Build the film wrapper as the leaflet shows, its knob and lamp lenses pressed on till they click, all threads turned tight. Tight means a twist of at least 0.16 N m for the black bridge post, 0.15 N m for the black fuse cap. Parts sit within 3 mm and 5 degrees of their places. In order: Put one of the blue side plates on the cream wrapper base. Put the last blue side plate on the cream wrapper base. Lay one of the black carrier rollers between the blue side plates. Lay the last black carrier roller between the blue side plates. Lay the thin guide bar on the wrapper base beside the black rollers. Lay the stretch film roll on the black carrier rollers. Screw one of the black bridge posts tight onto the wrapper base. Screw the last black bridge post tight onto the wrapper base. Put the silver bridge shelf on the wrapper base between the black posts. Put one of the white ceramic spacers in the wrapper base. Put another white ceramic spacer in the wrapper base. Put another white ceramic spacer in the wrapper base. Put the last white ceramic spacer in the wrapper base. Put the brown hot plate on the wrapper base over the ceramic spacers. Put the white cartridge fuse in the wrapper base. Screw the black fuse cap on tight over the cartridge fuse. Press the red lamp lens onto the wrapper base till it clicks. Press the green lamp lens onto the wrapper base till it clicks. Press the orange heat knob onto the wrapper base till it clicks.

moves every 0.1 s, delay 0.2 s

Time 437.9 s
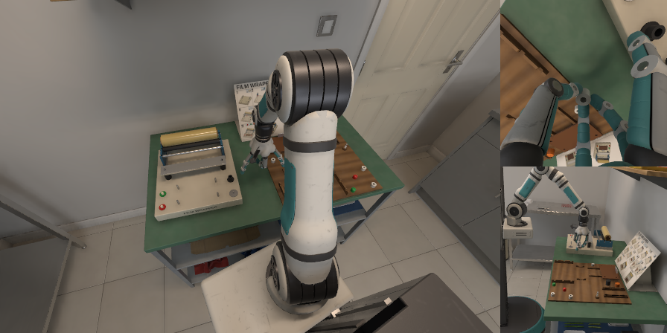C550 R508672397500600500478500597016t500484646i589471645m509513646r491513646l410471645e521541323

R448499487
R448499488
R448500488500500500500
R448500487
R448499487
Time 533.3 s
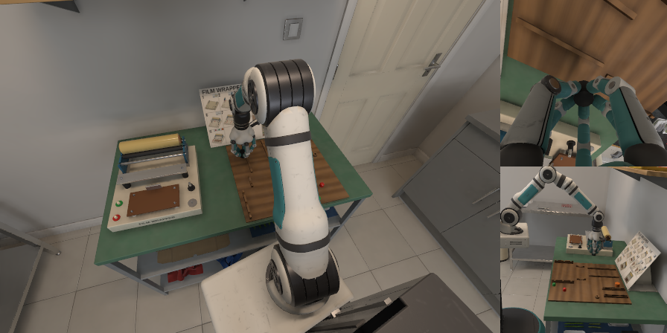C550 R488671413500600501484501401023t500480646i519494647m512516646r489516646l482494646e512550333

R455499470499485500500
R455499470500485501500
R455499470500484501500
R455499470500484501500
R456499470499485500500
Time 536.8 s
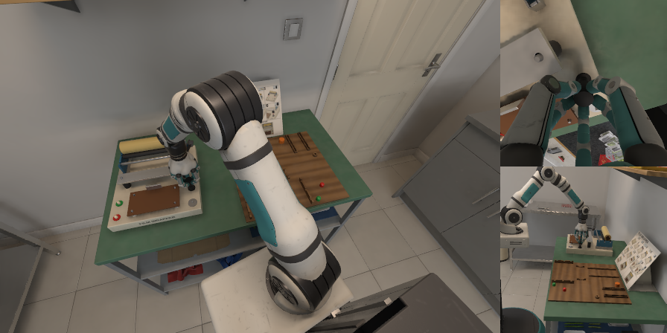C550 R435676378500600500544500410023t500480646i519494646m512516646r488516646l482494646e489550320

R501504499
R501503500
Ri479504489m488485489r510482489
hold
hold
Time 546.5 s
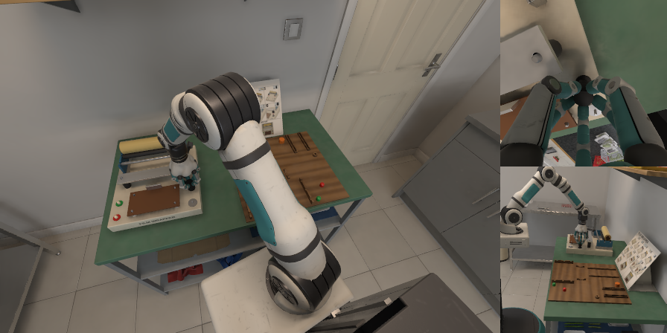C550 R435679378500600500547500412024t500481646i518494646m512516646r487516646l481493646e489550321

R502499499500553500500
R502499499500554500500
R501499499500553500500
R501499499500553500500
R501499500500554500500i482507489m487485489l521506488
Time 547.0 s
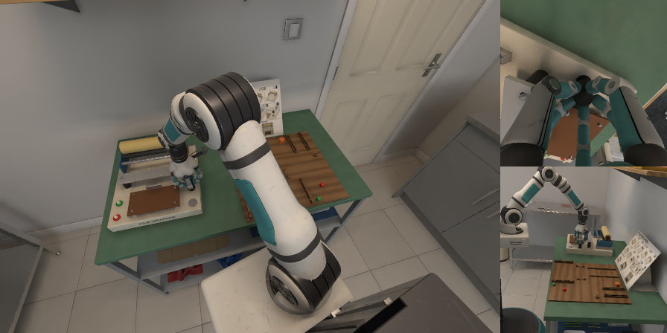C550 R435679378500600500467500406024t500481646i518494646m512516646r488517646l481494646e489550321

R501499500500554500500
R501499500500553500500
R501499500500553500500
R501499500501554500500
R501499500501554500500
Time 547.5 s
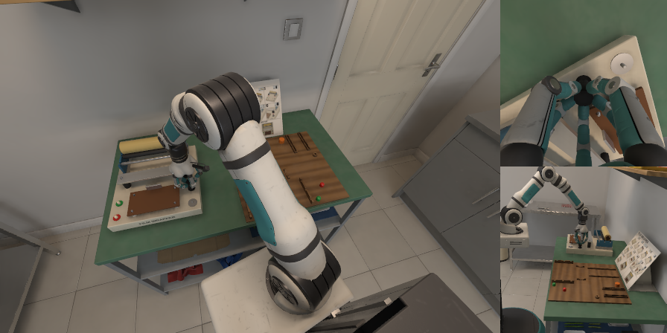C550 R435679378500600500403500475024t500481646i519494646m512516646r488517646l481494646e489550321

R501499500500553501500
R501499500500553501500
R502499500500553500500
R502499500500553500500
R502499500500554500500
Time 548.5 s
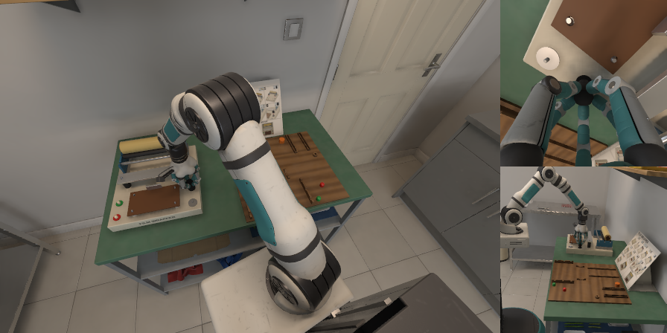C550 R435679378500600500515500599024t500481646i519494646m512516646r488516646l481493646e489550321

R502498500501553500500
R502498500500553500500
R503498500500554500500t500512494i485505492m490489492r509487492l516505492
R503498500500554500500t500504499i495502498m496496498r503496498l506502498
R502498499501553500500t500500499i501500500m501500500r500501500l500500499
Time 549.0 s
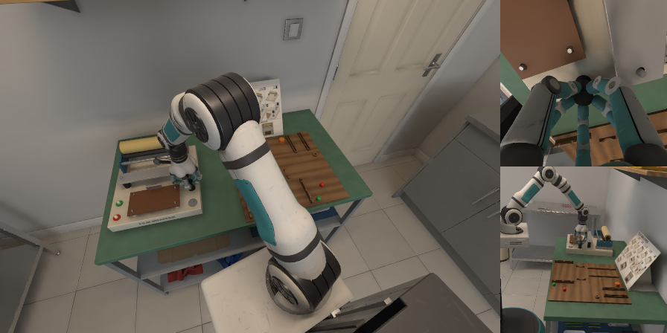C550 R435679378500600500591500542024t500480646i519494646m512516646r487516646l481493646e489550321

R502498499501553500500t500500499m500501500l500500499
R502497499500551500500t500500499i501500499m500501499r500500499l500500499
R502497500500518500500t500500499m500501499r499500499l500500499
R502496500500476500500t500498500i502500500m502502500r498502500l498499500
R501496499500453500500
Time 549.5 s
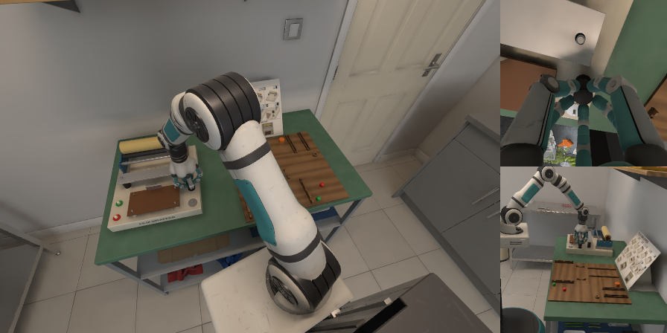C550 R435678378500600500589500454028t500478647i521493646m513518646r487518646l479492647e489550321

R501497499500447500500t500498499m501501500l498499499
R501498500500446500500t500498500l499500500
R501498500500447500500t500499500i501499500m500501500l499500500
R501499500500447500500i502499500m500501501r500501500
R502499499500447500500m501501501
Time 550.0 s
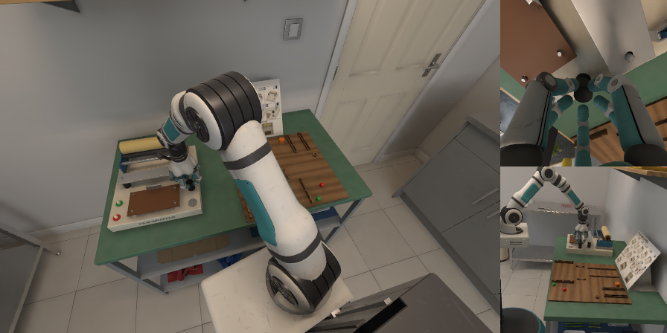C550 R435677378500600501593499538033t500475646i522493646m514519646r485519646l477491646e489550321

R502499499499446500500
R501499500499446500500l499501500
R501499500500447500500
R501499500500447500500
R501499499500447500500
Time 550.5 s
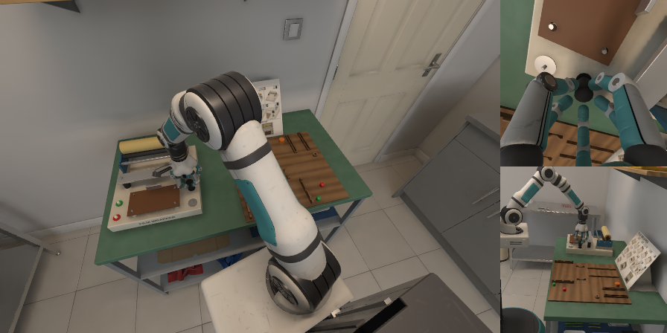C550 R435677378500600500520500598034t500475647i524492646m515520646r485520646l476492646e489550321

R501499499500447500500
R502499499500446500500
R502499500500446500500
R501499500500447500500
R501499500500447500500
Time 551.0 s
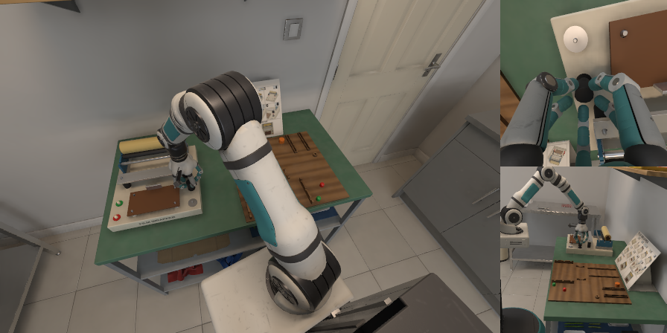C550 R435677378500600501429500571034t500475647i524492646m515520646r485520646l476492647e489550320

R501499499500447500500
R501499499500447500500
R501499500500446500500
R501499500500446500500
R502500500500447500500
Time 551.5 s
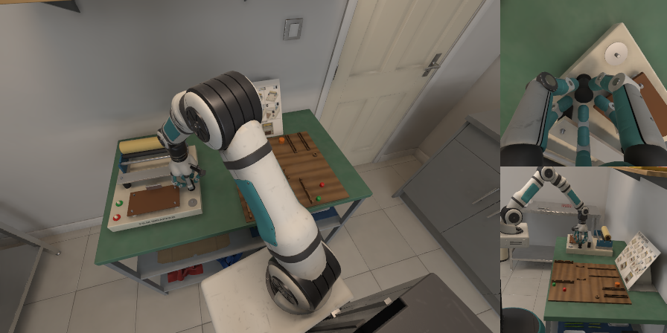C550 R435677378500600501402500480034t500475647i524492646m515520646r485520646l476492647e489550320

R502501499500447500500
R501501499500447500500r500501500
R501501499500447500500t500504500i497501500m498497500r502498500l504501500
R501501500500446500500t500505500i496501500m497496500r502497500l505501500
R501501500500446500500t500505500i496501500
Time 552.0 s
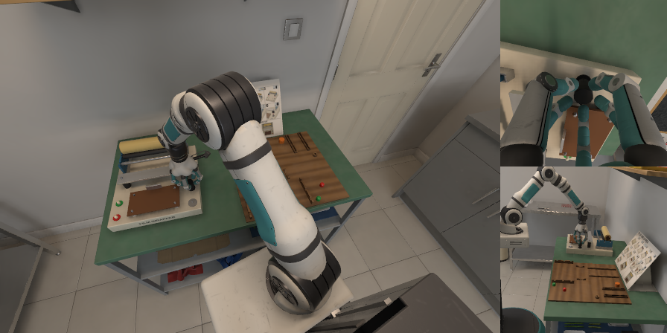C550 R435678378500600500462500408034t500475647i524492646m515520646r485521646l476492647e489550321

R501501500500447500500t500505500i496502500m497496500r502497500l505501500
R502501499500457500500t500500499i496502500m500500499r500501500l500501500
R502500499500477500500t500499499i498501500m500500499
Rt500507497i493502497m495492496r505494497l508504496
Rt500513494i486504492m490486492r510487492l517506491
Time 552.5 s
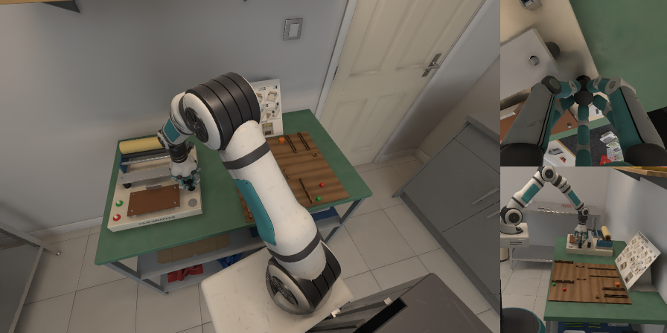C550 R435679379500600500547500412028t500479647i520494647m512518647r486518647l479493647e488551321

Rt500517492i480506487m487481488r513482488l523508486
R502500499500510501500i481506488r512483489
R502500499500530501500m488483489
R501499499500547500500l521507487
R501499499500553500500
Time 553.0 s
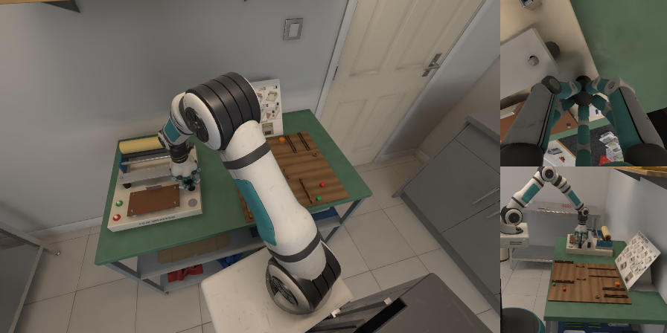C550 R435679378500600500538500408024t500481646i518494646m512516646r488517646l480493646e489550321

R501499499500554500500
R501499500500554500500
R501499500500553500500
R501499500500553500500
R501499500500553500500
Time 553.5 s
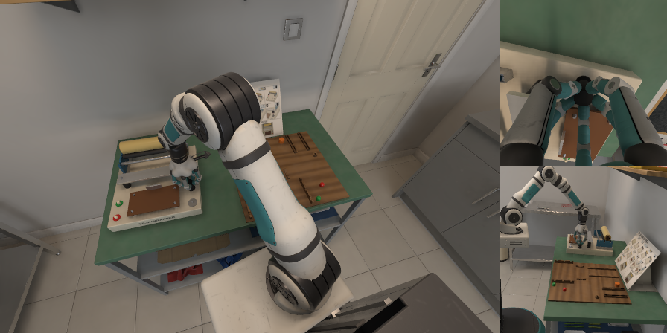C550 R435679378500600500446500416024t500481646i518494646m512516646r488517646l481493646e489550321

R501499500501554500500
R501499500501554500500
R501499500500553501500
R501499500500553501500
R501499500500554500500i482505489m486484488r510483489
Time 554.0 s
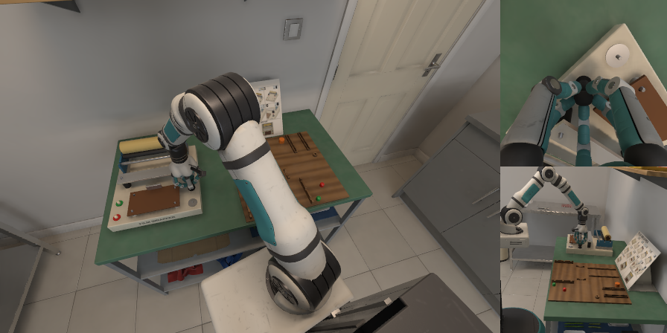C550 R435679378500600500400500499024t500481646i518494646m512516646r488517646l481493646e488550321

R501499501500554500500
R502499501500553500500
R502499501500553500500
R502499501500553500500
R502499500501553500500
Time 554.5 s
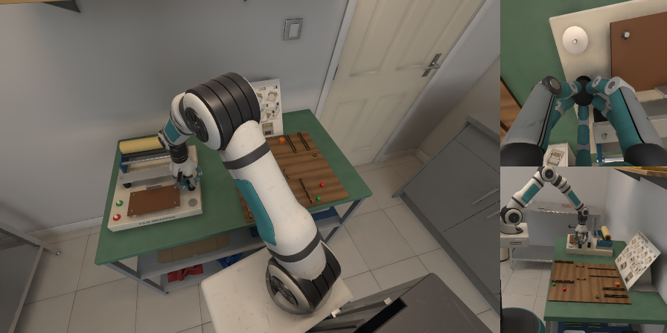C550 R435679378500600500443500582024t500481646i518494646m512516646r487517646l481493646e489551321

R502499500501554500500
R502498500500554500500
R503498500500553500500
R503499500500553500500
R503498500500554500500
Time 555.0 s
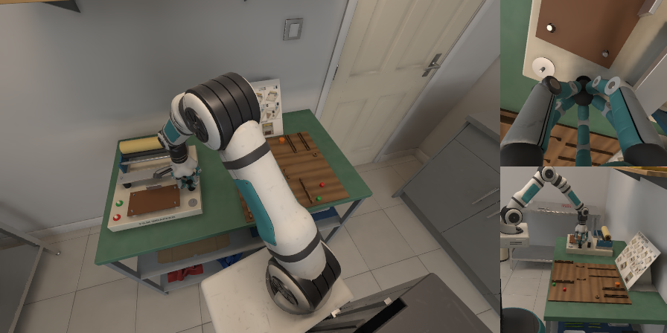C550 R435679378500600500538500593024t500481646i518494646m511516646r487517646l481493646e489550321

R503498500500554500500
R503498500500553500500t500510495i487503493m492489493r507489493l514505492
R503498499500553500500t500503499i497501499m498497499r502497499l504501499
R502498499500554500500t500499500i501500500m500501500r500501500l499500500
R502498499500554500500m500501500
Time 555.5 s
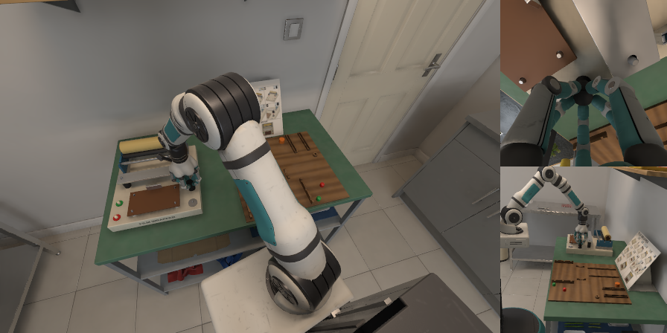C550 R435679378500600500598500520024t500480647i518494646m512516646r487517646l480493646e489550321

R502497499500546500500t500500499i500500499r499501499l500500499
R502497499500509500500t500500499i500500499m500501499l500500499
R501496500500470500500t500498499i503500499m502503499r498502500l498499499
R501497500500451500500t500498499l497499499
R501497499500447500500r499501500
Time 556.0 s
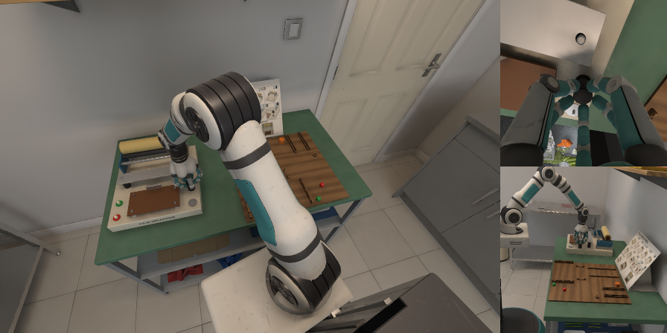C550 R435678378500600500594500465029t500477647i521493646m513518646r486518645l478492647e489550321

R502498499500446500500t500498501i501499501m501501501r500500501l499500501
R501498500500446500500t500499501i501499501r500500501
R501499500500447500500
R501499499500447500500r500501500
R502499499500447500500
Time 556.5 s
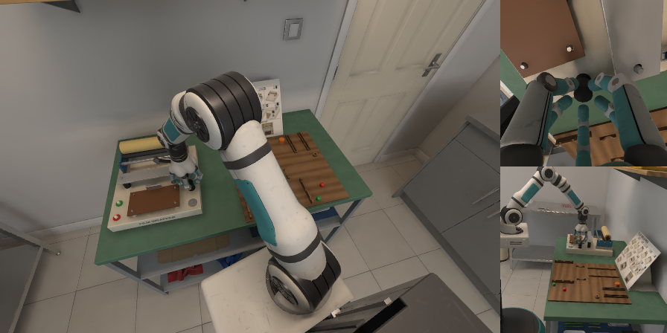C550 R435677378500600501581500558034t500474647i524492646m515520647r485520647l476491647e489550321

R502499500500446500500
R501499500500446500500
R501499500500447500500
R501499500500447500500
R501499499500447500500
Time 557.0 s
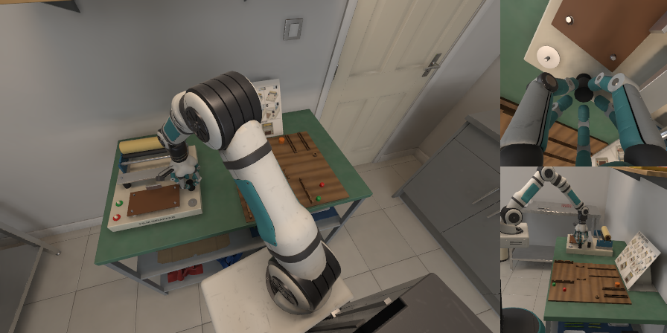C550 R435678378500600501496499600035t500475647i524492646m515520647r485521646l476492647e489550321

R501499499500447500500
R501499499500446500500
R502499500500446500500
R502499500500447500500
R501499500500447500500
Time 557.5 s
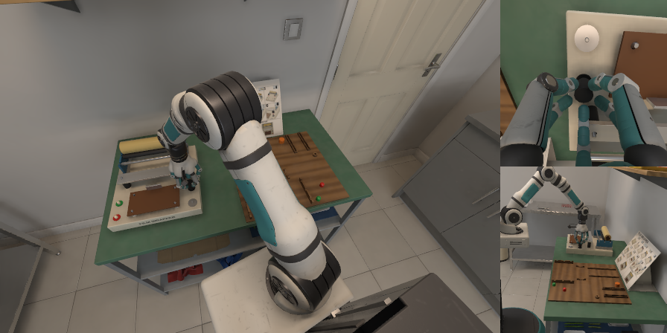C550 R435678378500600501414499552035t500475647i524492646m515520647r485521646l476492647e489550321

R501499499500447500500
R501499499500447500500
R501500499500446500500
R501501500500446500500
R501501500500447500500
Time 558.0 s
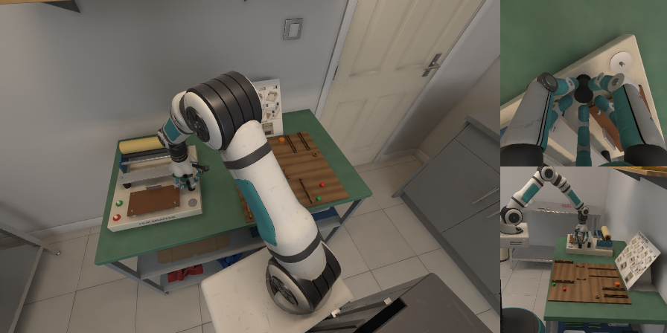C550 R435678378500600500409500458035t500475647i524492646m515520647r485521646l476492647e489550321

R502500500501447500500t500502500m499499500r500499500l501501500
R502500499501447500500t500506500i496502500m497496500r502496500l505502500
R501501499500447500500r503496500
R501501500500446500500t500506500i496502500m497496500r503496500l506502500
R501501500500446500500t500501499i495501500m497495500r502498500l501501499
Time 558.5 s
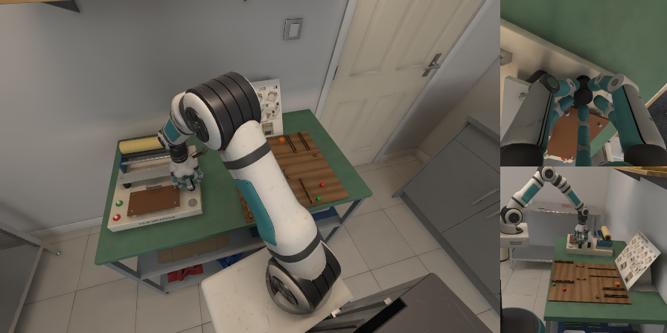C550 R435679378500600501485501401029t500478647i522493647m513519647r486519647l478493647e489550321

R502501499500460500500t500503499i499500500m499498499l503501499
R502501499500482500500t500509496i492502496m494491495r507492495l511504495
Rt500515493i485505491m490485490r511486490l518507490
Rt500518490i480507488m488482487r514482487l523508486
Rl522508487
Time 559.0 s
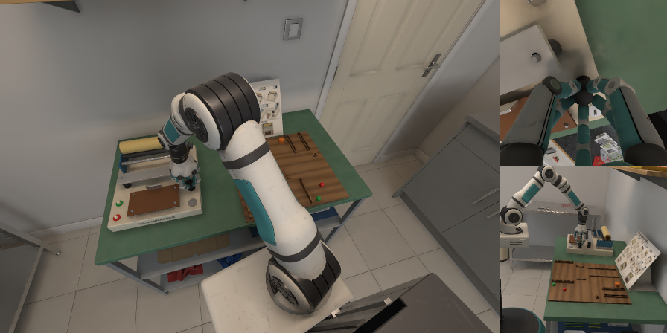C550 R435679379500600501549500413025t500480647i519494646m512517647r487517647l480493647e488551321

R502500499500513500500t500516491i481506489m488482487r513483488l521508487
R502500499500533500500
R502500499500546500500i482506489
R502500499500549500500
R502500499500550500500
R501500499500550501500
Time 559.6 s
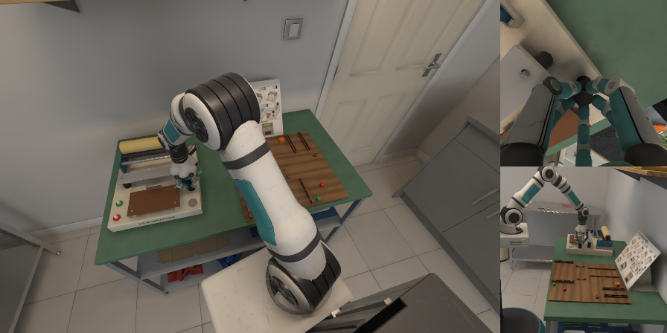C550 R435679378500600501511501401024t500481647i518494646m512516646r488517646l481494647e488551321

R501500499500550501500
R501500500500550500500
R501500500500549500500
R501500500500549500500i482507489r512482487l521506487
R501500500500550500500
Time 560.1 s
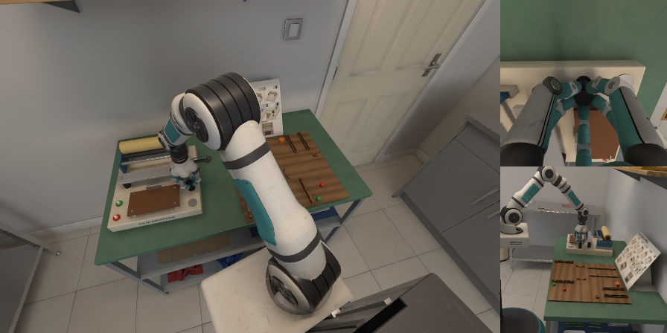C550 R435679378500600501428500431024t500481647i518494646m512517646r488517646l481494647e488551321

R501499500500550500500
R501499500500550501500
R501499500500550501500m487483487r511482488l521506488
R501499500500550500500
R501499500501549500500
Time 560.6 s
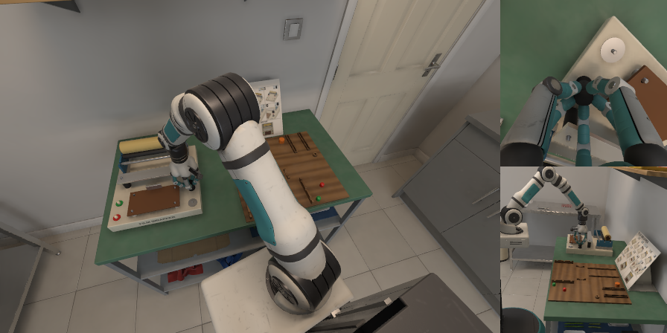C550 R435679378500600500401500515024t500481647i518494646m512517646r488517646l481493646e488551321

R501499500501543500500
R502499501500534500500
R502499501500528500500
R502499500500526500500
R502499500501526501500
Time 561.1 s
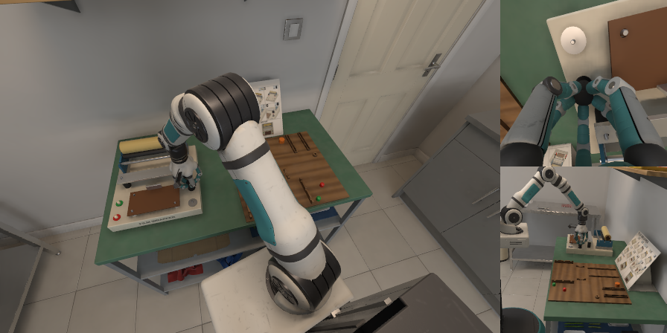C550 R435679378500600500443500582024t500481647i519494646m511517646r487516646l481493646e488551322

R502499500501526500500
R502499500500525500500m487482488l520508488
R502499501500525500500
R502499501500526500500
R502499500500526500500
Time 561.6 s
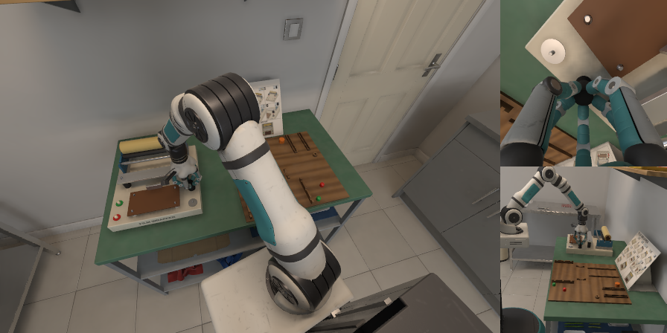C550 R435679378500600500487500599024t500481647i518494646m511517646r487516646l481493646e489551321

R502499500501525500500
R502499500501525500500
R502499500500526500500
R502499501500526500500
R502499501500526500500i482508489l521505488
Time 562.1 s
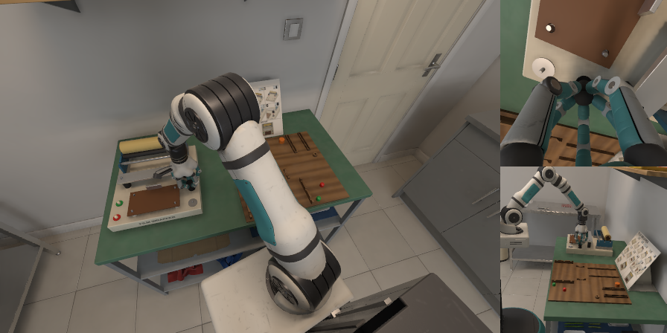C550 R435679378500600500534500594024t500481647i518494646m512516646r488517646l481494646e488551321

R502499500500526500500
R502499500500526500500i483510489m484484487r509481488l522503488
R502499500501526500500
R502499500501526500500i483512488m482486487r506479488l522502488
R502499501500526500500
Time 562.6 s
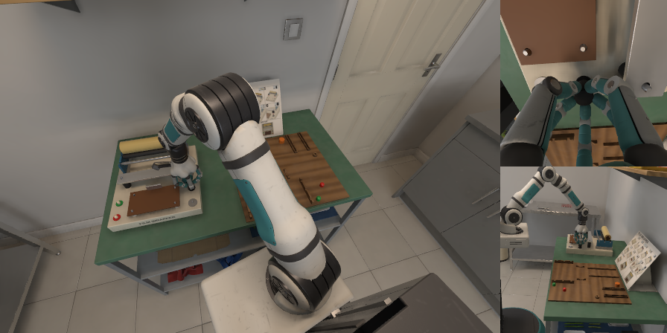C550 R435679378500600500573500568024t500481647i518492646m514515646r491518646l481496646e488551322

R502499501500522500500i483515488m479488487r505478488l522499488
R502499500500516500500
R502499500500511500500i485517489m478489488r504477489l523495488
R503499500500510500500
R503499500501510500500i486518489m477490488r503477488l524493488
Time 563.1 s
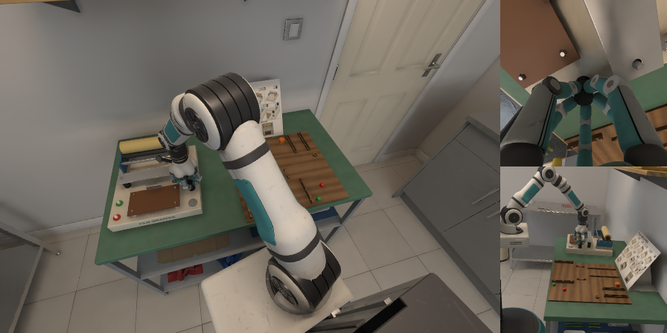C550 R435679378500600500594500535024t500481647i517490646m515514646r491518646l480497646e489551321

R502499499500510500500
R502499499500509500500i486518489m477492488r502476488l525492487
R502499500500498500500
R502499499i486514490m477493488l523503487
Rt501516491i487506492m479492488l517514489
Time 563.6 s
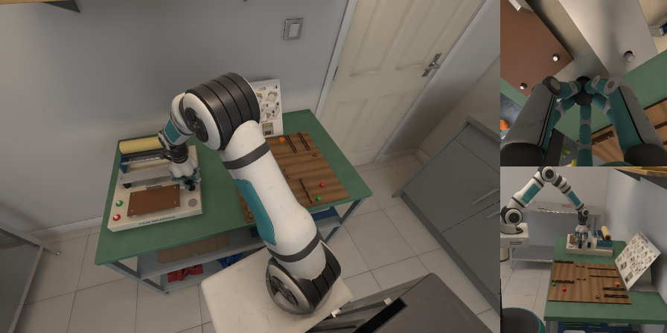C550 R435679378500600500598500519023t500481647i518494645m514513646r491519646l482490647e489551321

R502499497500500500500t501517491i488501494m481491489r505476487l514518491
Rt501516491i488500494l514520490
R502499499t501516491i488499494l513521490
Rt501516492i487498494l513522490
R502499499t501516491i488497494r505474486l512524489
Rt501515492i488497494m482490489l512525489
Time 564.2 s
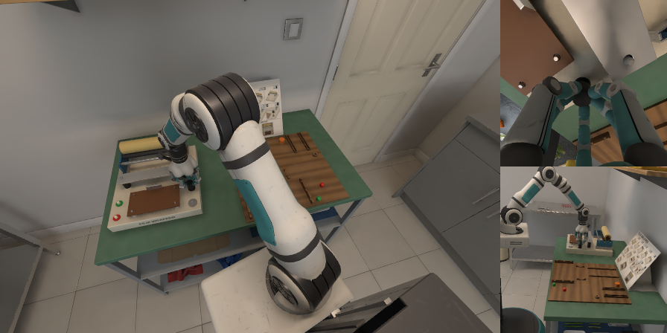C550 R435679379500600501597500525023t500481647i517501644m511514646r488519647l486484645e488551321

Rt501511494i492499496m489491492r506481490l512515492
Rt500503499i498500499m496498498r502494498l504505498
Rt500499500i501500500m500501500r500499500l500499500
Rr499500500
Rt500500499i501500500m499501500l499500500
Rt500500499m500501500r498500500l499501500
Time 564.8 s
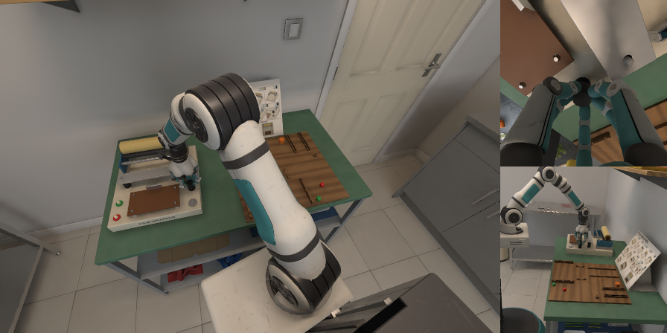C550 R435679379500600500597500524026t500480647i518500645m513515646r488520647l485483646e488551322

Rt500497500i502499500m501503500r497502500l496501500
Rt500495499i505496500m502505499r496504499l493502500
Rt500495500i506494501m502505500r498502500l492505501
Rt500498500i504494502m501503501r499500500l494507501
Rr501498500
Ri502496502l499504500
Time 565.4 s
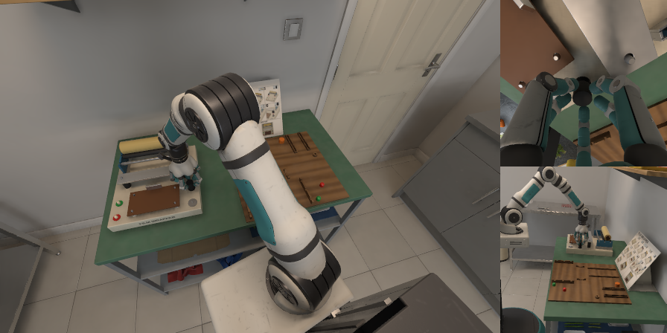C550 R435679379500600500597500525036t500474646i523496645m515520646r484523647l478487646e488551322

Rr501498500
Ri502497501
hold
R501499500500496500500
R502498498500479500500
R502498497500462500500i503500501
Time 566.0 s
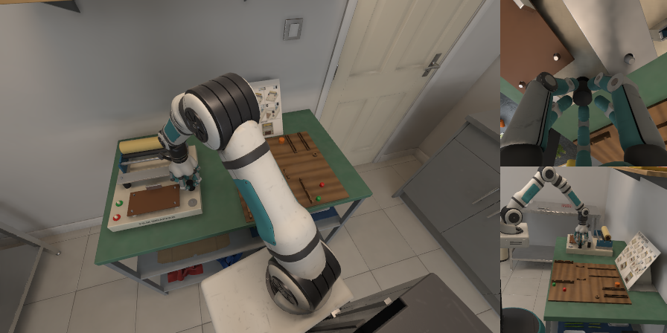C550 R435679379500600501597500525035t500475647i523491647m515521647r485521647l475492647e488551322

R502497497500454500500i501501500
R502497498500453500500i499501500
R502498498500453500500
R502499498500453500500t500502500i497502500m499497500r501498500l502501500
R502500499500453500500t500505500i494502500m497495500r503495500l505502500
